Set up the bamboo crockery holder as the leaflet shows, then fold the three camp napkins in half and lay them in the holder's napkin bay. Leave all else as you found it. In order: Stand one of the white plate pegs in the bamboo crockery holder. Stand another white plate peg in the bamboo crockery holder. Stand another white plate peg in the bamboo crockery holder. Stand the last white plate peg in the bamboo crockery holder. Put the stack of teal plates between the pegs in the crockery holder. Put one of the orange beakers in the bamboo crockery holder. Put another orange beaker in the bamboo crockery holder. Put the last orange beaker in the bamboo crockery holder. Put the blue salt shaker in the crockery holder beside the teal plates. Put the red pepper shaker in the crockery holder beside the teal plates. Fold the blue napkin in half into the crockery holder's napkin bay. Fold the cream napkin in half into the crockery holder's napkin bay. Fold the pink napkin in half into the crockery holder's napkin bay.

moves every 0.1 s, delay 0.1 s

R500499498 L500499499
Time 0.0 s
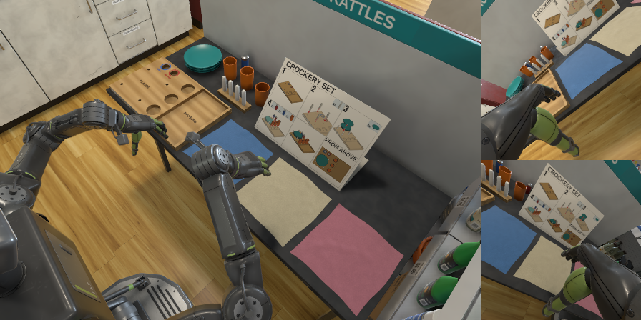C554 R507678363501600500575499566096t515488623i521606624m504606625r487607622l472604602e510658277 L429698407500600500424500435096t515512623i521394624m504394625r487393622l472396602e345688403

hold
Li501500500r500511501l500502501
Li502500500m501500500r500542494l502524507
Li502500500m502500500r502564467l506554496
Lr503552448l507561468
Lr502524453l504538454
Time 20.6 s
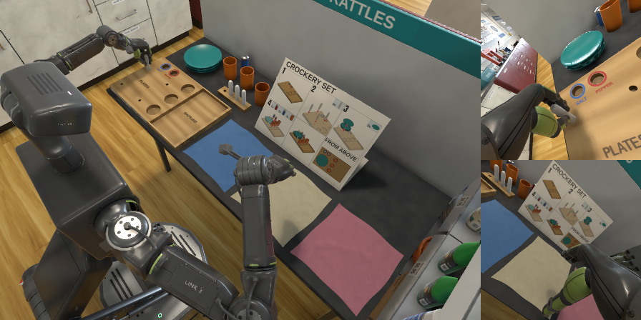C554 R526684364500600500563500578096t515488623i521606624m504606625r487607622l472604602e514666275 L394719541504599510435510425005t520462623i528442626m506443625r490456555l478458550e328676461

L501513498m499515492
hold
L501514499
hold
hold
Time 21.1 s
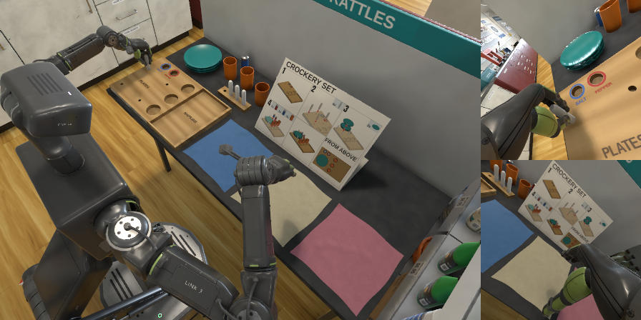C554 R526684364500600500563500578096t515488623i521606624m504606625r487607622l472604602e514666275 L394719540504599510435510425004t520461623i527443626m504443625r490456555l478458550e328676461

hold
L500506501499500501500
L500510500498500501500
L501510500
L501509499
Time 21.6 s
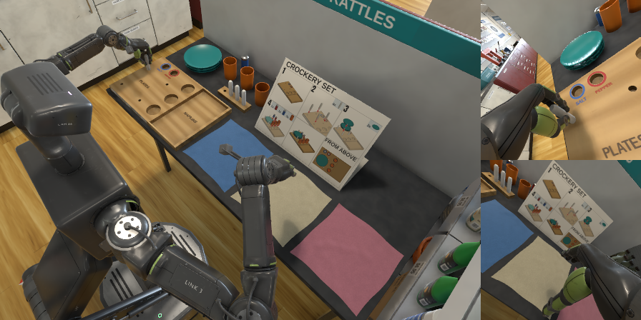C554 R526684364500600500563500578096t515488623i521606624m504606625r487607622l472604602e514666275 L394719541504600509435509425004t520461623i527443626m504443625r490456555l478458550e328676461

L501507499
L500506499
L500505500
L501504500
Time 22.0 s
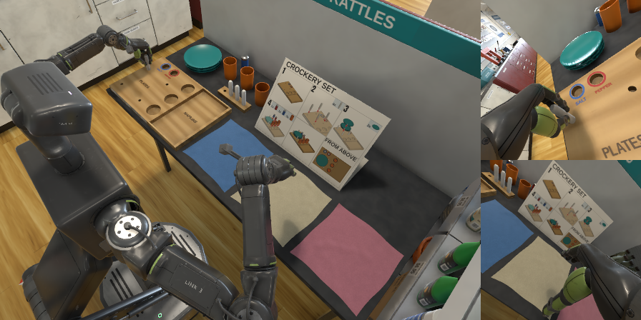C554 R526684364500600500563500578096t515488623i521606624m504606625r487607622l472604602e514666275 L394719540503600508435509425004t519461623i527442626m504443625r490456555l478458550e328676461

hold
L500504499
hold
hold
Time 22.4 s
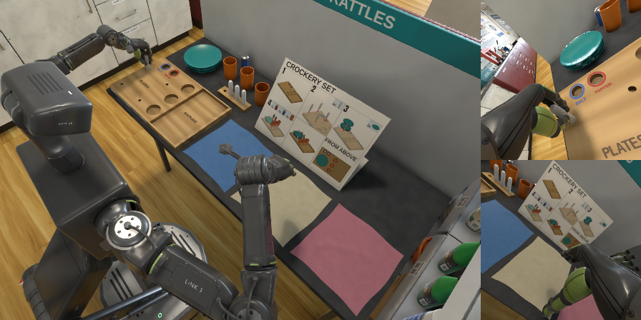C554 R526684364500600500563500578096t515488623i521606624m504606625r487607622l472604602e514666275 L394719540503600508435508425004t520461623i527442626m504443625r490456555l478458550e328676461

hold
L500502499
L500501499
L500500499
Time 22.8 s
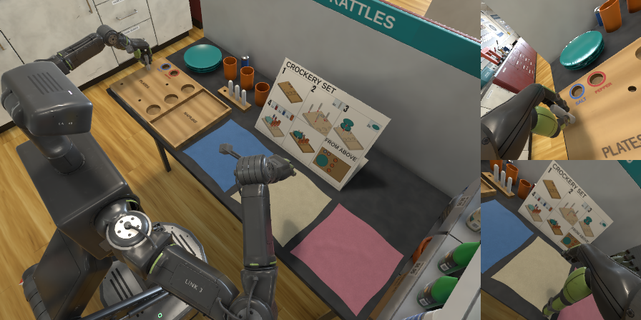C554 R526684364500600500563500578096t515488623i521606624m504606625r487607622l472604602e514666275 L394719540503600508435508425004t519461623i527442626m504443625r490456555l478458550e328676461

L500498499
L499497498
L499496498
L499495498
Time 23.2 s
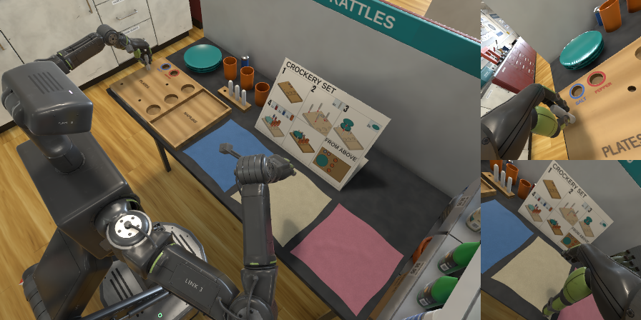C554 R526685365500600500563500578096t515488623i521606624m504606625r487607622l472604602e514666275 L394718540503600508435508425004t520461623i527442626m504443625r490456555l478458550e327675461

L500495498
hold
hold
hold
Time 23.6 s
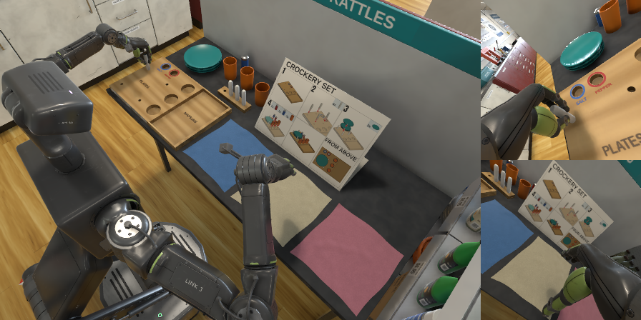C554 R526685365500600500563500578096t515488623i521606624m504606625r487607622l472604602e514666275 L394717540503600508435508425004t519461623i527442626m504443625r490456555l478458550e327675461

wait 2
L499497499
L499495499500500499500
L499493499501500498500
L499492498
L499491498501500498500
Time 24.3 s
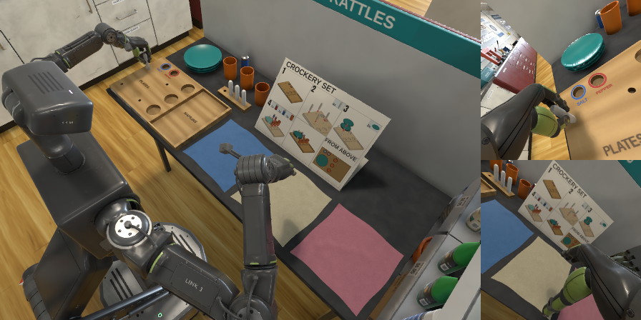C554 R526685365500600500563500578096t515488623i521606624m504606625r487607622l472604602e514666275 L393716540505600509435510425004t520461623i527442626m504443625r490456555l478458550e326673460

L499492498501500498500
L499493499501500498500
L500494499
hold
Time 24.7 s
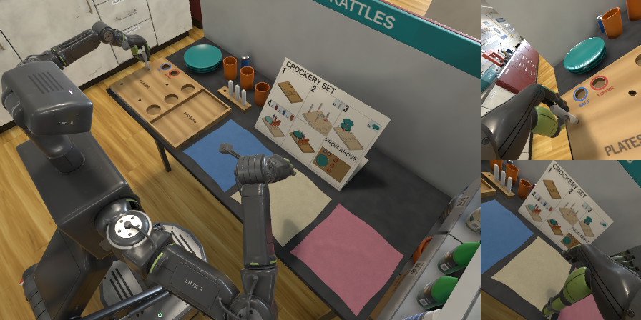C554 R526685365500600500563500578096t515488623i521606624m504606625r487607622l472604602e514666275 L393713540507599510435512425004t520461623i527442626m504443625r490456555l478458550e325670460

L500498499501500500500
hold
hold
hold
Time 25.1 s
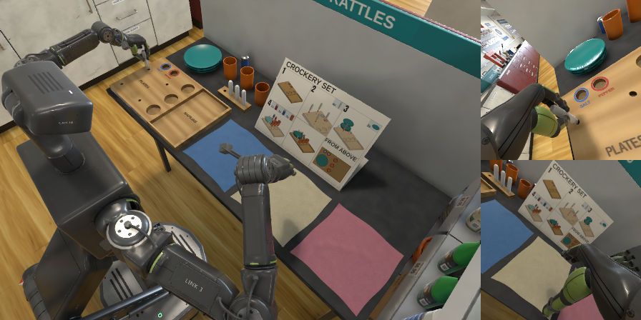C554 R526685365500600500563500578096t515488623i521606624m504606625r487607622l472604602e514666275 L393713540507599511435513425004t520461623i527442626m504443625r490456555l478458550e324669460

L500500499
L500501499
L500502498
L500503498
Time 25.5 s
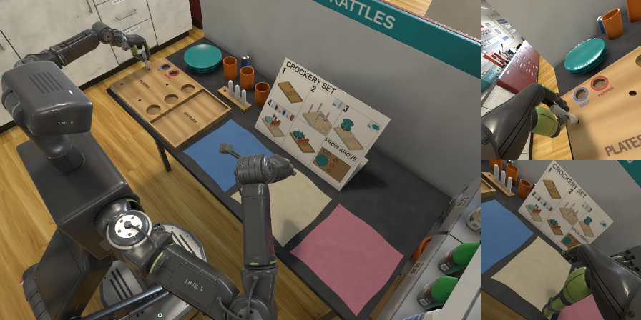C554 R526685365500600500563500578096t515488623i521606624m504606625r487607622l472604602e514666275 L393714540507599511435513425004t520461623i527442626m504443625r490456555l478458550e324669459

L500503499
L500503500
L500504499
L501505499
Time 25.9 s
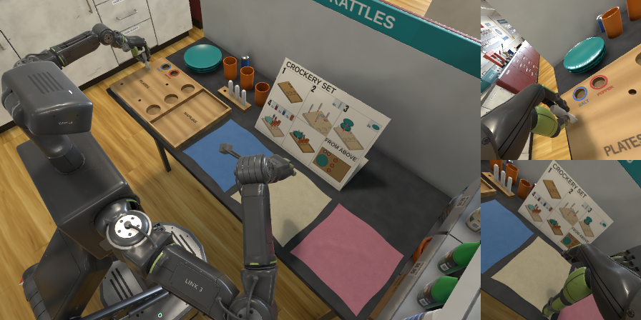C554 R526685365500600500563500578096t515488623i521606624m504606625r487607622l472604602e514666275 L393715540507599511435513425004t520461623i527442626m504443625r490456555l478458550e324669459

L501503499
L500503499
L500503499
L500503499
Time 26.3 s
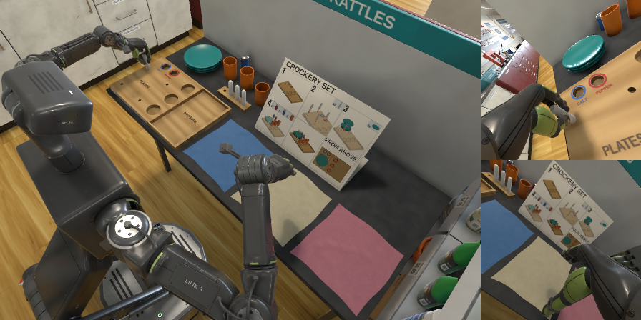C554 R526685365500600500563500578096t515488623i521606624m504606625r487607622l472604602e514666275 L393718540507599511435513425004t520461623i527442626m504443625r490456555l478458550e324670459

L500504499
L500504499
L500504499
L500505498
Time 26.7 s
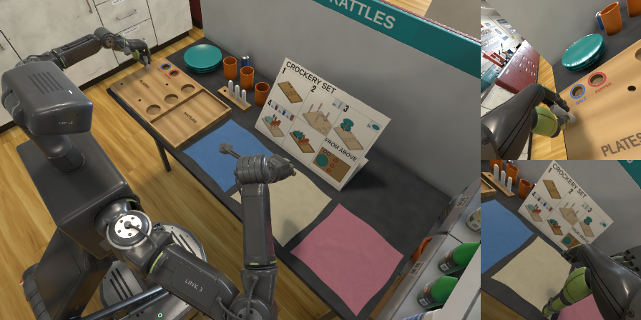C554 R526684365500600500563500578096t515488623i521606624m504606625r487607622l472604602e514666275 L393719540508599511435513425004t520461623i527442626m504443625r490456555l478458550e325670459

hold
L500499500
L500499500
hold
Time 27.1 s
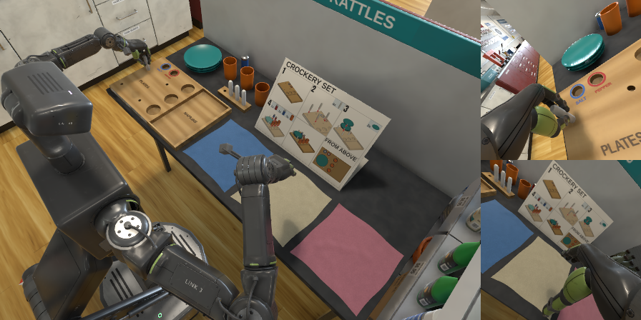C554 R526685365500600500563500578096t515488623i521606624m504606625r487607622l472604602e514666275 L393719540507599511435513425004t520461623i527442626m504443625r490456555l478458550e325670460

hold
hold
hold
L500501499
L500504499
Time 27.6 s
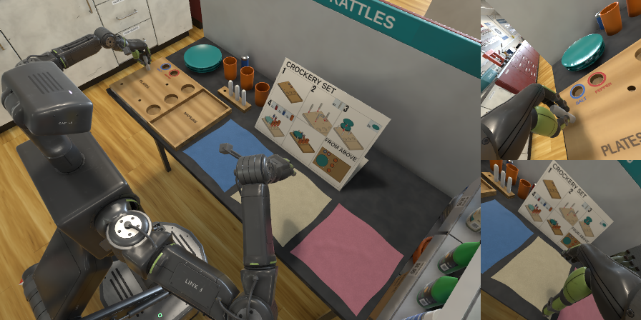C554 R526685365500600500563500578096t515488623i521606624m504606625r487607622l472604602e514666275 L393719540507599511435513425004t520461623i527442626m504443625r490456555l478458550e325670460

L500507499
L500509499
L500512499
L500515499
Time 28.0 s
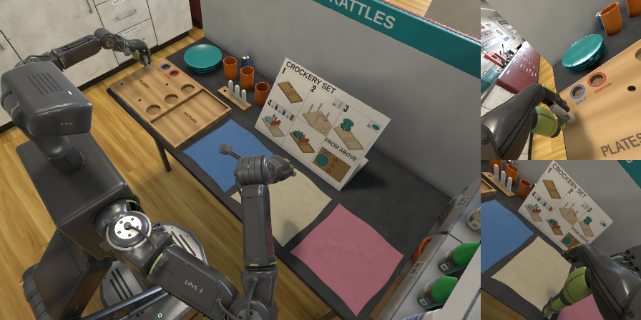C554 R526684364500600500563500578096t515488623i521606624m504606625r487607622l472604602e514666275 L393719540508599512435515425004t520461623i527442626m504443625r490456555l478458550e324670459

L500517499
L500518499
L500519499
L499520499
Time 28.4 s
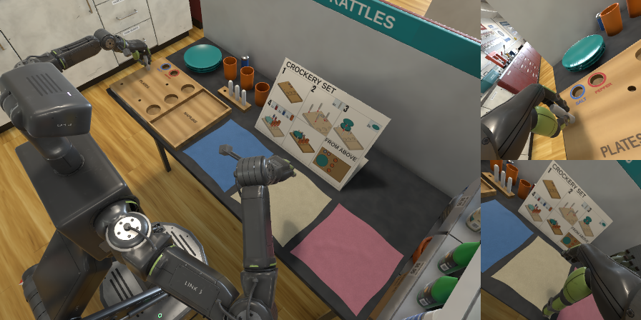C554 R526684364500600500563500578096t515488623i521606624m504606625r487607622l472604602e514666275 L393719540509599513435515425004t520461623i527442626m504443624r490456555l478458550e324670459

hold
L500521500
hold
L499522499
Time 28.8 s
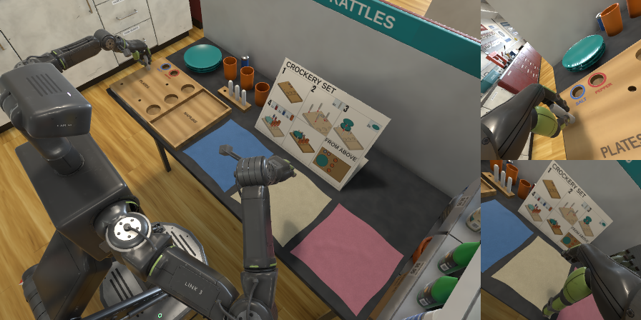C554 R526684364500600500563500578096t515488623i521606624m504606625r487607622l472604602e514666275 L394719540509599513435516425003t520461623i527442626m504443624r490456555l478458550e325671459

hold
hold
hold
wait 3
L499519499
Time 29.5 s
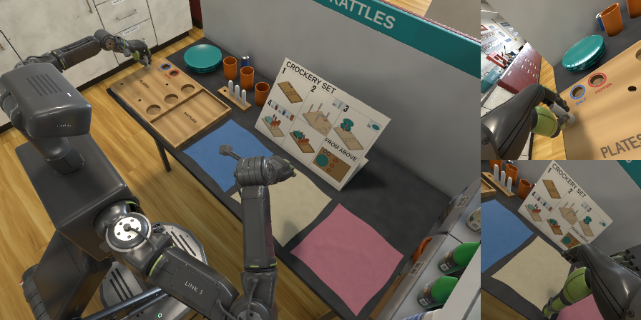C554 R526684364500600500563500578096t515488623i521606624m504606625r487607622l472604602e514666275 L394719540509599513435516425003t520461622i527442626m504443624r490456555l478458550e324671459

L499516499
L499514499
L500511499
L500509499
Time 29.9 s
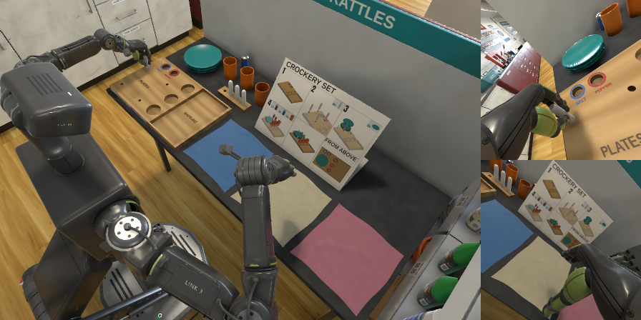C554 R526684364500600500563500578096t515488623i521606624m504606625r487607622l472604602e514666275 L393719540508599512435515425004t520461623i527442626m504443624r490456555l478458550e324670459

L500506499
L499503499
L500501499
L500501499
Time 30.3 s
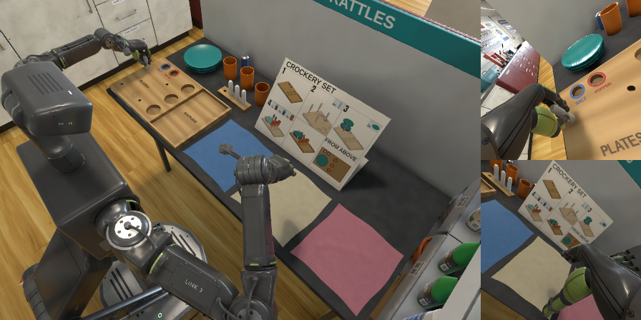C554 R526684364500600500563500578096t515488623i521606624m504606625r487607622l472604602e514666275 L393719540508599511435514425004t520461623i527442626m504443625r490456555l478458550e324670459

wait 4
L500500499
L500499499
hold
L500498499
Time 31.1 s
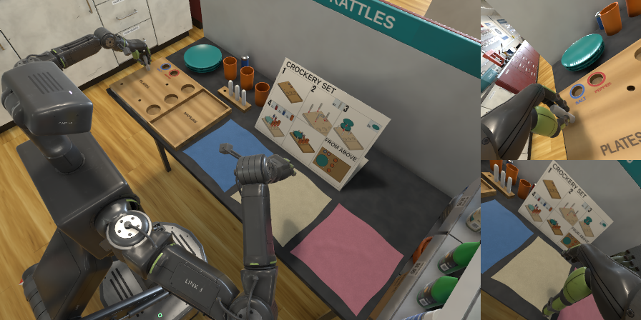C554 R526684365500600500563500578096t515488623i521606624m504606625r487607622l472604602e514666275 L393719540507599511435513425004t520461623i527442626m504443625r490456555l478458550e324670459

L500497499
L500496499
hold
hold
hold
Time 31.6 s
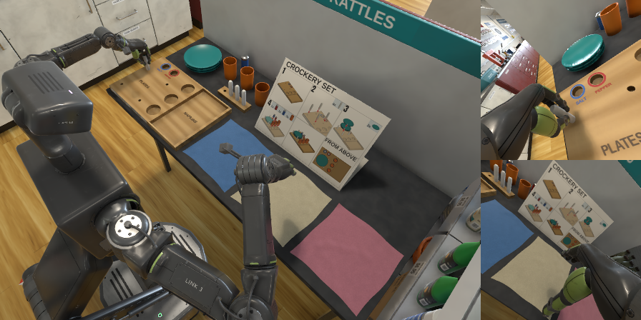C554 R526684365500600500563500578096t515488623i521606624m504606625r487607622l472604602e514666275 L393718540507599511435513425004t519461623i527442626m504443625r490456555l478458550e324669459

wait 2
L500499499
L501501500
L501502500
hold
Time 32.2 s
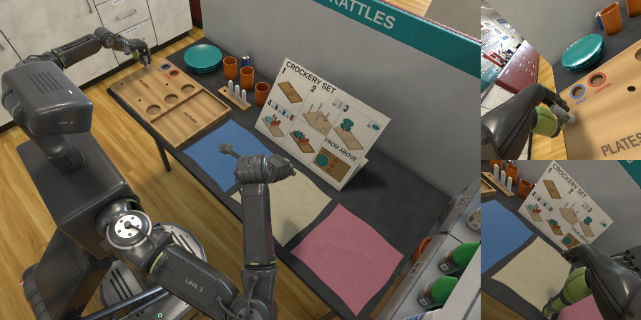C554 R526684365500600500563500578096t515488623i521606624m504606625r487607622l472604602e514666275 L393719540508599511435513425004t519461623i527442626m504443625r490456555l478458550e325671460

L500501499
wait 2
Lt500487495i496508497m501507497
Lt500499500i500501500m500501500
Lt500502500i500498500m500498500
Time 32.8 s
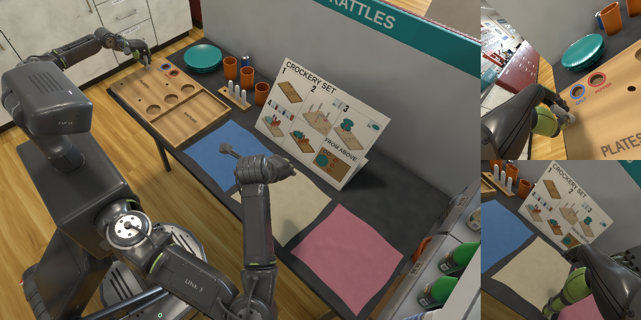C554 R526684364500600500563500578096t515488623i521606624m504606625r487607622l472604602e514666275 L393719540508599511435513425005t520461623i527441626m504442625r490456555l478458550e325671460

Lt499504500i500497500m500496500
Lt498511500i499489499m500489500r500501502l500501501
Lt496522501i498480499m501483500r500503504l501502505
Lt496517501i498484499m502483500r500503506l500501504
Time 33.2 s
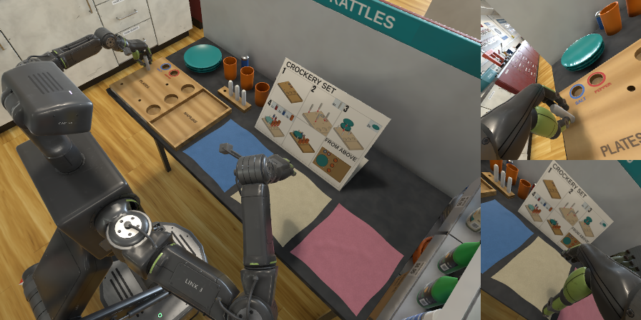C554 R526685365500600500563500578096t515488623i521606624m504606625r487607622l472604602e514666275 L393719540507599511435513425020t519469623i527434626m504435625r490457556l478459551e325671460

Li497493499m502491500r500501504l501502504
Lt499502500m501498500r500500502l500501504
Lt499500500i499502500r500500502l501501504
Lr500500502l500499503
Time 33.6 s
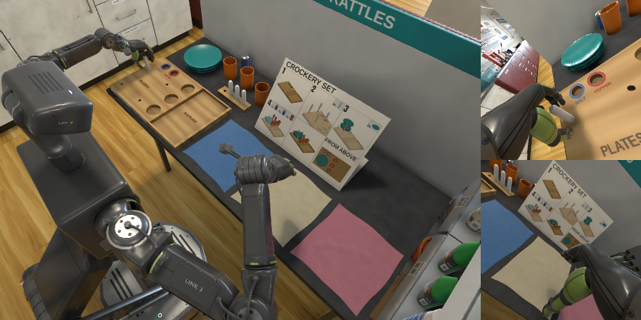C554 R526685365500600500563500578096t515488623i521606624m504606625r487607622l472604602e514666275 L393719540507599511435513425045t516483624i524423625m506423625r490459561l478461557e325671460

Lr500500502l501500502
Lr500500502
Lr500500502
hold
L500494499r500500502
L500485499r500501501
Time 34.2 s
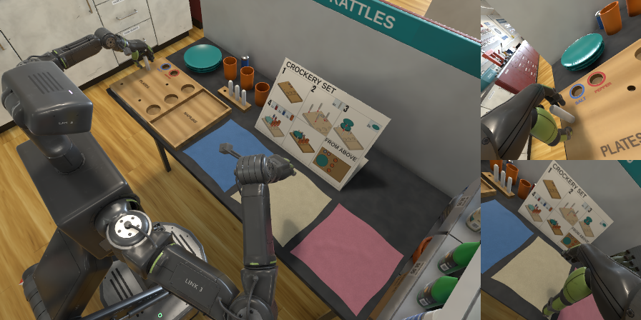C554 R526685365500600500563500578096t515488623i521606624m504606625r487607622l472604602e514666275 L393719540507599511435513425044t515483624i524424625m506423625r490459565l479461560e325671460

L500473499
L500462499
L505458497
L514462493
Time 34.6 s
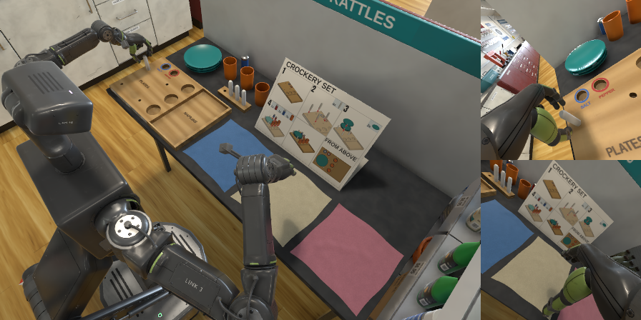C554 R526684365500600500563500578096t515488623i521606624m504606625r487607622l472604602e514666275 L393707540507599511435513425044t515483624i524424625m506423625r490460566l479461560e325670460

L524470489
L533480485
L538488483499501501500
L541492482498501501500
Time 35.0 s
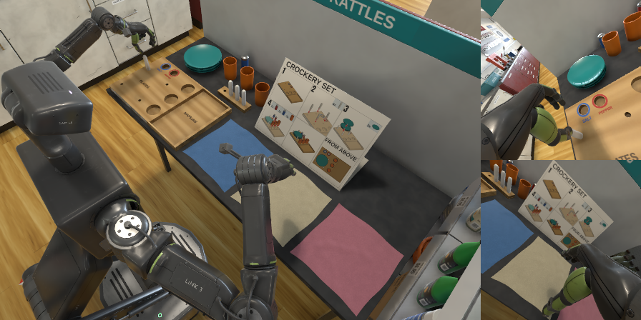C554 R526685365500600500563500578096t515488623i521606624m504606625r487607622l472604602e514666275 L405696535507599510435513425044t515483624i524424625m506423625r490460566l479461560e335678465

L541494482498501501500
L541495482498501502500
L540497482
L540498482499500501500
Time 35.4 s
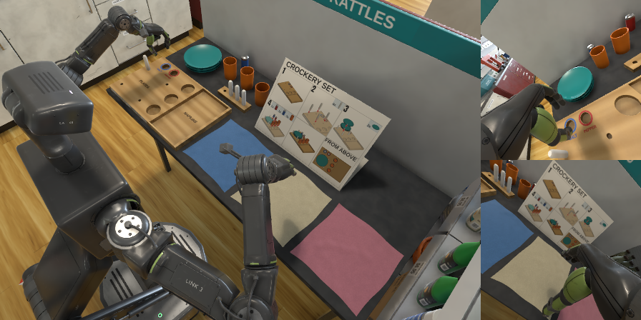C554 R526685365500600500563500578096t515488623i521606624m504606625r487607622l472604602e514666275 L423694528505600507434509426044t515483624i524424625m506423625r490460566l479461560e350683470

L540499482499500501500
L541498483499501501500
L540499483499501501500
L540499482
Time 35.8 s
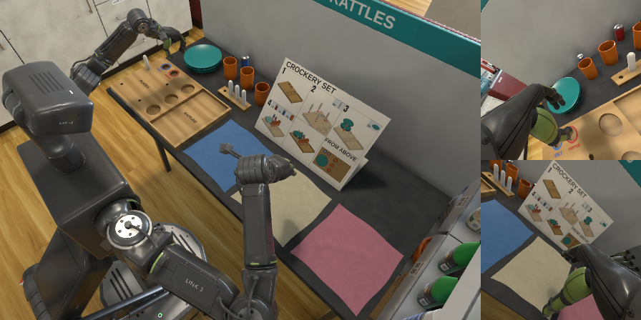C554 R526685365500600500563500578096t515488623i521606624m504606625r487607622l472604602e514666275 L441693521504600506433507426044t515483624i524424625m506423625r490460566l479461560e365685472

L540499482499500500500
L540499482498500501500
L540499482
L540500482499501501500
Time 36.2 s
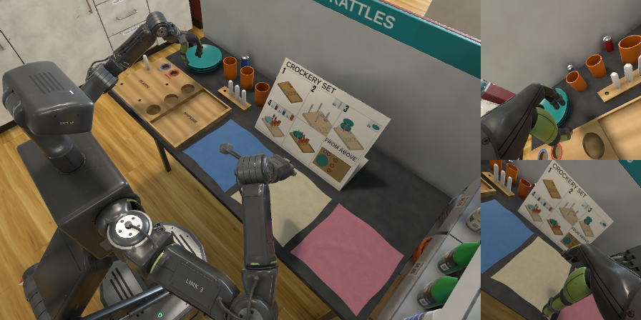C554 R526685365500600500563500578096t515488623i521606624m504606625r487607622l472604602e514666275 L458693514502600503433504426044t515483624i524424625m506423625r490460566l479461560e381685472

L540500483e534494495
L540501483499501501500e534491494
L539503483498500501500e535494491
L539506483e535496489
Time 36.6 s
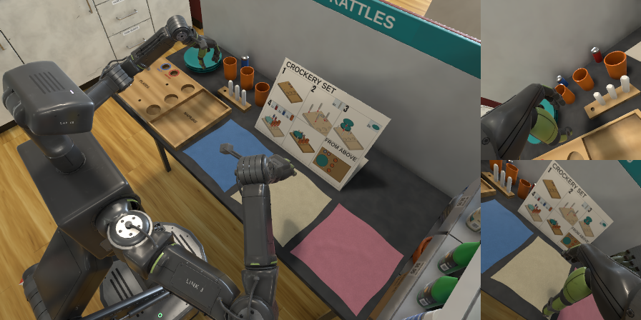C554 R526685364500600500563500578096t515488623i521606624m504606625r487607622l472604602e514666275 L476694506500600501432501427044t515483624i524424625m506423625r490460566l479461560e396682470

L537511484499500500500
L532519486
L522527490
L509533495
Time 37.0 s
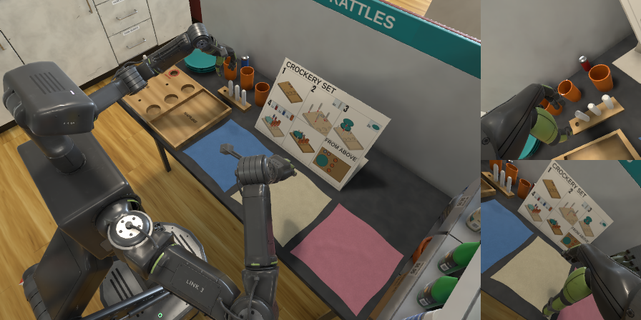C554 R527685364500600500563500578096t515488623i521606624m504606625r487607622l472604602e514666275 L491701500500600500432500427044t515483624i524424625m506423625r490460566l479461560e407684465

L501533499
L498529500
L498523500
L499517500
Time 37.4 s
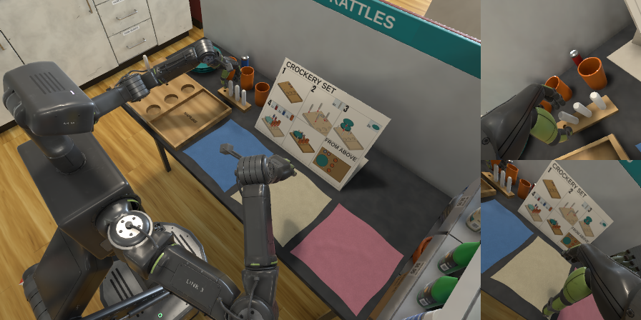C554 R526685364500600500563500578096t515488623i521606624m504606625r487607622l472604602e514666275 L493715499500600500432500427044t515483624i524424625m506423625r490460566l479461560e405691464

L499510500
hold
hold
hold
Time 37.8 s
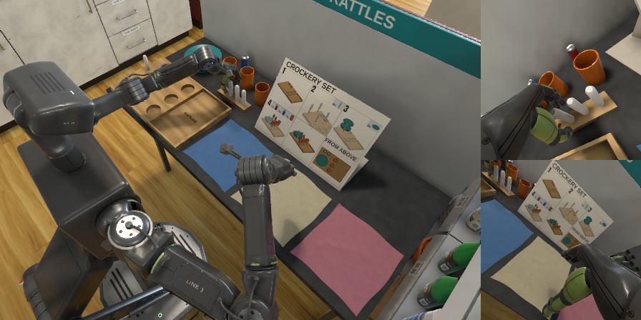C554 R526685364500600500563500578096t515488623i521606624m504606625r487607622l472604602e513666275 L493718499500600500432500427044t515483624i524424625m506423625r490460566l479461560e404692463

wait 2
L498499501
hold
L498499501
hold
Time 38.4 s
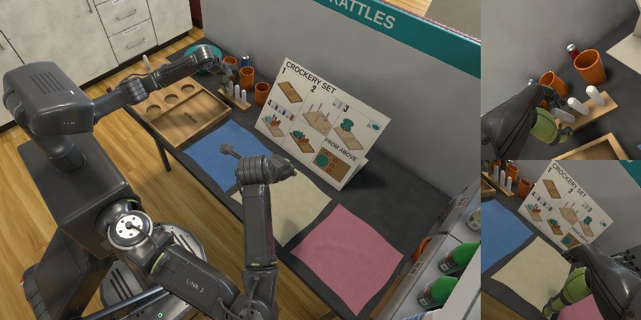C554 R526685364500600500563500578096t515488623i521606624m504606625r487607622l472604602e514666275 L493718500500600500432500427044t515483624i524424625m506423625r490460566l479461560e404692463

hold
Lt500495500i500505500m500504500
hold
Li500505500m500504500
Lt500496500i500505500m500504500
